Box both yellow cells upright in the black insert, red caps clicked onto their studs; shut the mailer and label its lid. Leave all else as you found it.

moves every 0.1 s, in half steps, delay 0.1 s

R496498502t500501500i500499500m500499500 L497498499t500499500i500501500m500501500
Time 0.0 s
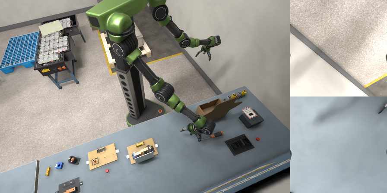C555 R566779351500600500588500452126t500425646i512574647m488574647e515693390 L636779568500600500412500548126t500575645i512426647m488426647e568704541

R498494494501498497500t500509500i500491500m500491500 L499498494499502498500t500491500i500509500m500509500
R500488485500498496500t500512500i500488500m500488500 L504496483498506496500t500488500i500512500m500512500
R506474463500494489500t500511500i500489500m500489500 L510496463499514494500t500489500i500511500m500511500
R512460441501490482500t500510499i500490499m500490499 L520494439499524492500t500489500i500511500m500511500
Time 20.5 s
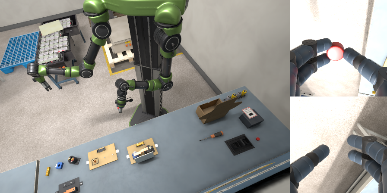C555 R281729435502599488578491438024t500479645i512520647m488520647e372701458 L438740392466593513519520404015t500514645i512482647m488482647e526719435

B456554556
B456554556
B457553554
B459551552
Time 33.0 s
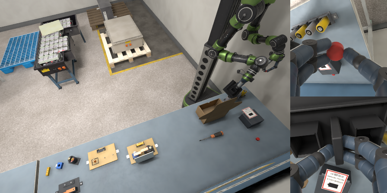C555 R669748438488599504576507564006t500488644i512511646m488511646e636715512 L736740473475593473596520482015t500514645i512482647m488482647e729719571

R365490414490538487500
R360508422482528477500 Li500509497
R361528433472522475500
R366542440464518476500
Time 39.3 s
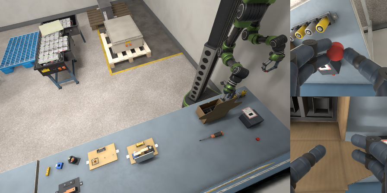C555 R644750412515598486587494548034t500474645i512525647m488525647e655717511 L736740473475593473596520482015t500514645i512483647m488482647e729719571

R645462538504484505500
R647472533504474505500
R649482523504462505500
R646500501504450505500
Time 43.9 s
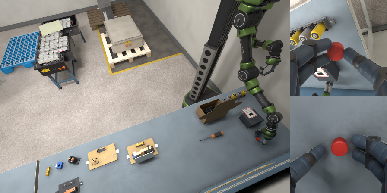C555 R700800348500600500517500598034t500474645i512525647m488525647e673712441 L736750473475593473596520482015t500514645i512483647m488482647e729730571

hold
Rt500504500i500496500m500496500 L501500502
Rt500505500i500495500m500495500
Rt500505500
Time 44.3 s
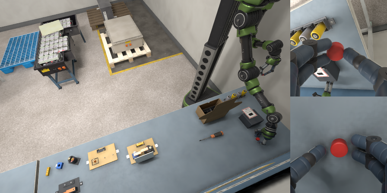C555 R700800348500600500517500598033t500475645i512525647m488525647e673712440 L736750474475593473596520482015t500514645i512483647m488482647e729729571

Rt500505500i500494500m500494500
Rt500505500m500494500
Rt500505500i500494500m500494500
Rt500505500i500493499m500494500
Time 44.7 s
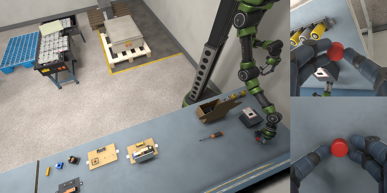C555 R700800348500600500517500598023t500481645i512523647m488519647e673712440 L736750474475593473596520482015t500514645i512483647m488482647e729729571

Rt500501500m500499500
Rt500499500i500493499
Ri500494500
Rt500504499i500499500m500496499
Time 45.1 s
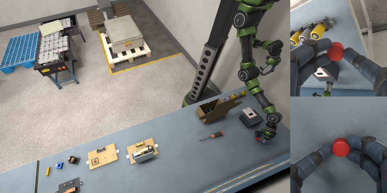C555 R700800348500600500517500599018t500483646i512518647m488518647e673712440 L736750473475593473596520482015t500514645i512483647m488482647e729730571

Rt500507498i500497499m500493498
Rt500511496i500495497m500491497
Ri500494498
Rt500508497
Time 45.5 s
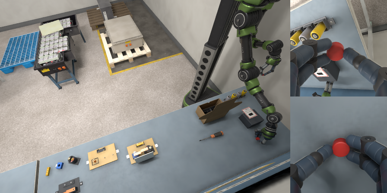C555 R700800348500600500517500599016t500485645i512518647m488517647e673712440 L736750473475593473596520482015t500514645i512483647m488482647e729730571

hold
hold
R499488503 L509500507501500497500
R499472503 L521500513502502495500
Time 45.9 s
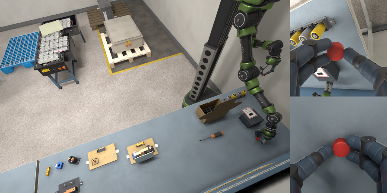C555 R700800348500600500517500599015t500485645i512518646m488517647e673712440 L736750473476593473596520482015t500514645i512483647m488482647e729730571

R499444503 L541498526504502490500
R501422508 L564496538505504487500
R507404532499496498500 L587494550507504482500
R517396560499494498500 L603496558510506476500
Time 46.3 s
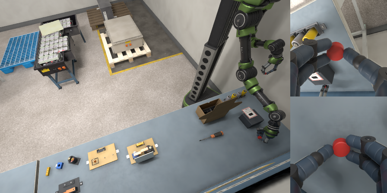C555 R700791348501600499517500598015t500485645i512518646m488516647e672714444 L744750477481595476597515481015t500514645i512483647m488482647e729730573

R527402593500492496500 L601498559510504476500
R532410617500492496500 L589496551508504479500
R537424632500490496500 L567498539508502483500
R538434640499490494500 L544498527505502487500
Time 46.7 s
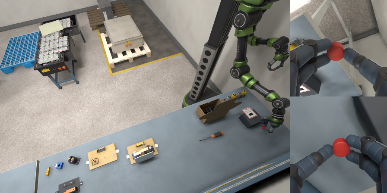C555 R704774364503600499513501599015t500485645i512518646m488516647e668722458 L761750487492598481598504479015t500514645i512483647m488482647e728729577

R538446645501490493500 L522498515
R539454647501490493500
R539460648502490495500
R542462650502490495500
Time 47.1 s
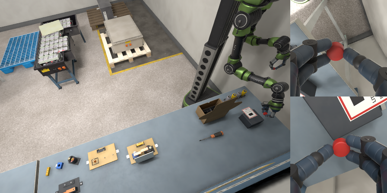C555 R712765388507600498507501600015t500485645i512518646m488516647e663728475 L766750489496598483598500478015t500514645i512483647m488482647e727729578

R542464650502490495500
R542464650501490493500
R542462650501490493500
R542462645501490493500i500493498
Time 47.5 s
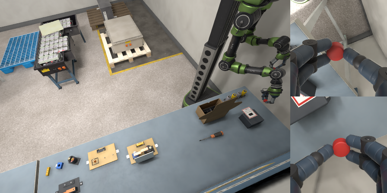C555 R719758414510599499501501600015t500485645i512518646m488516647e656729488 L766750489496598483598500478015t500514645i512483647m488482647e727729578

R539464633502490495500
R534470616502490495500
R524478588
R517484560503496497500
